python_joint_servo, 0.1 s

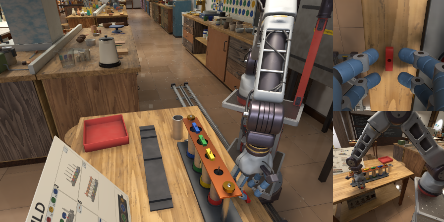R joints -15 41 99 0 39 57, 826 146 42, 0 0 -100, 73 -68 0, 25, tips 18 -20 147, 18 21 147, -18 20 146, -18 -19 146. Torso joints 445. Base. Camera 1343 219 572, -71 -51 -48, -57 82 -2
arm.servo_j([-0.255, 0.718, 1.734, 0.001, 0.689, 1.001])
arm.gripper.move(0.025)
arm.move_thumb(0.018, -0.020, 0.147)
arm.move_index(0.018, 0.021, 0.147)
arm.move_middle(-0.018, 0.020, 0.146)
arm.move_ring(-0.018, -0.019, 0.146)
torso.move(0.445)
base.move(0.000, 0.000, 0.000)

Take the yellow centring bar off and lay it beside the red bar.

arm.servo_j([-0.249, 0.652, 1.722, 0.001, 0.768, 0.995])
arm.gripper.move(0.024)
arm.move_index(0.018, 0.020, 0.147)
arm.move_middle(-0.018, 0.019, 0.146)
arm.move_ring(-0.018, -0.020, 0.146)
